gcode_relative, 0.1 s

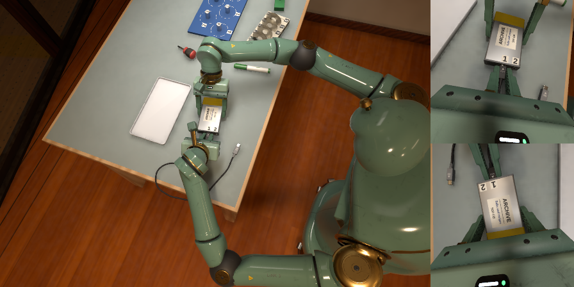R 711 -49 20, -15 48 -87, 96 28 -1, 75. L 682 41 20, 19 -68 -71, -96 -27 0, 14. Camera 439 324 852, 23 -30 -92, -90 -43 -9

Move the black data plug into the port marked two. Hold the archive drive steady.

T1 G91 G1 X0.0 Y0.2 Z0.0 A0.0 B0.0 C0.0 S59.0
T2 G91 G1 X-0.4 Y2.4 Z0.0 A0.0 B0.0 C0.0 S0.0
